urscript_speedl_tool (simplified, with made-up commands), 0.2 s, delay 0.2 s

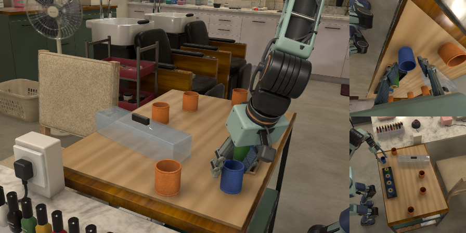R 145 380 651, -14 89 44, -95 0 -31, 65. Base. Camera 443, 2 37 93, 100 -4 0

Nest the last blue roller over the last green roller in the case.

speedl(in_tool([0.001, 0.001, 0.003, 0.00, 0.00, 0.00]), a=5)
rq_move(235)
set_base([0.000, 0.000, 0.00])
